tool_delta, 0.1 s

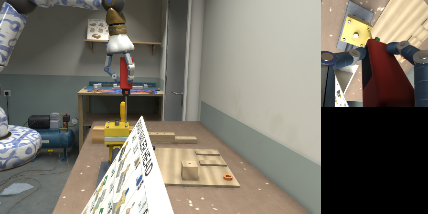R -119 74 901, 15 99 5, 99 -15 7, 38, tips 0 -22 144, 28 13 146, -23 16 145. Base. Camera 400, 1 18 98, 100 -3 0

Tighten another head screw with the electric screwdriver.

R499500502500500500485t500523488i456482470m538483474 B500500500
